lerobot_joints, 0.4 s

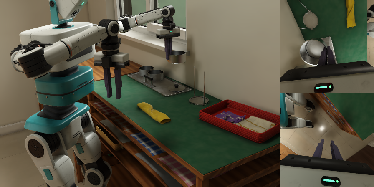R joints 102 41 -82 111 -76 102 -19, 402 -162 262, 0 0 -100, 100 1 0, 29. L joints 103 87 -87 95 92 -106 -35, 374 526 235, -1 0 -100, -69 -73 1, 3. Torso joints 380. Base. Camera 1006 -1166 702, -41 84 -35, 91 42 -5
{"right_j1.pos": 101.6, "right_j2.pos": 41.5, "right_j3.pos": -81.9, "right_j4.pos": 110.6, "right_j5.pos": -76.0, "right_j6.pos": 101.8, "right_j7.pos": -19.3, "right_grip.pos": 23, "left_j1.pos": 102.7, "left_j2.pos": 86.5, "left_j3.pos": -87.3, "left_j4.pos": 94.7, "left_j5.pos": 92.3, "left_j6.pos": -105.8, "left_j7.pos": -34.9, "left_grip.pos": 3, "t1.pos": 380.1, "forward.pos": 0.0, "left.pos": 0.0, "turn_left.pos": 0.0}

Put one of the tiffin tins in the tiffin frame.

{"right_j1.pos": 101.4, "right_j2.pos": 41.6, "right_j3.pos": -81.9, "right_j4.pos": 110.7, "right_j5.pos": -76.0, "right_j6.pos": 101.7, "right_j7.pos": -19.3, "right_grip.pos": 23, "left_j1.pos": 103.8, "left_j2.pos": 73.7, "left_j3.pos": -88.8, "left_j4.pos": 85.8, "left_j5.pos": 93.0, "left_j6.pos": -104.6, "left_j7.pos": -33.4, "left_grip.pos": 0, "t1.pos": 381.0, "forward.pos": 0.0, "left.pos": 0.0, "turn_left.pos": 0.0}
